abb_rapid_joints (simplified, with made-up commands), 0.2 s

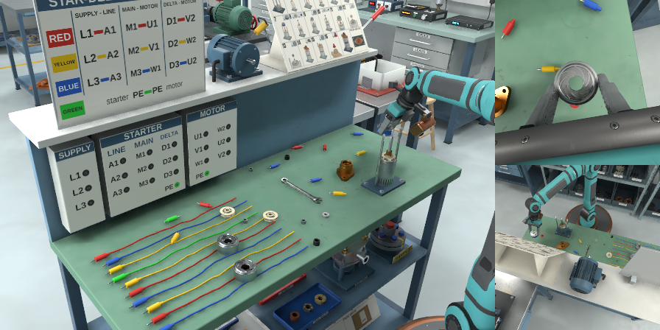R joints 28 -4 106 15 57 143, 642 -250 107, 42 2 -91, 6 -100 0, 57. Base. Camera -304 1097 811, 70 -53 -48, -60 -80 2
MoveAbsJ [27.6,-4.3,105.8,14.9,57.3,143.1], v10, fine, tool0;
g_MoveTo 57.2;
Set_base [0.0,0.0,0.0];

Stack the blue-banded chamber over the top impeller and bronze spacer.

MoveAbsJ [25.9,-8.3,104.8,13.6,61.9,146.4], v300, fine, tool0;
g_MoveTo 51.1;
Set_base [0.1,0.0,0.0];
